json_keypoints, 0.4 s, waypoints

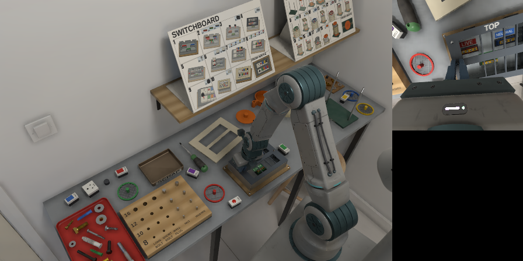R 438 -110 77, 19 -5 -98, -34 -94 -2, 8. Base. Camera 13 599 1182, 47 -49 -74, -72 -70 0
{"arm": {"points": [414.2, -103.5, 194.6, 442.3, -96.5, 77.3, 432.9, -122.7, 76.8]}, "base": [0.0, 0.0, 0.000]}

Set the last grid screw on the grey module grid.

{"arm": {"points": [415.9, -107.0, 193.3, 443.9, -103.7, 76.2, 437.2, -122.5, 75.8]}}
